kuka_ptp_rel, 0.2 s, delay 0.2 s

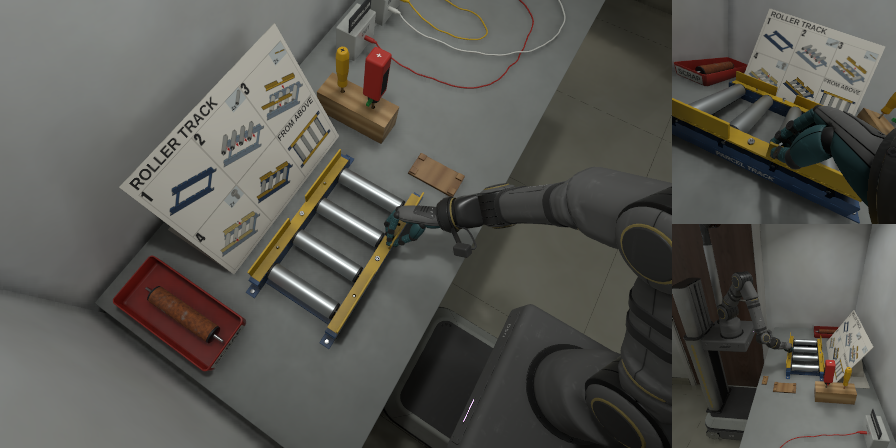R joints 28 31 -9 127 -81 -49 68, 436 -88 83, 11 48 -87, 99 -5 10, 0, tips 13 33 104, 21 44 106, 5 44 104. Torso joints 556. Base. Camera 404 176 813, 19 -30 -94, -84 -54 0

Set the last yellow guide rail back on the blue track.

PTP_REL {A1 0.08, A2 0.66, A3 0.07, A4 -0.26, A5 0.39, A6 -0.10, A7 -0.51}
GRIP(0.5)
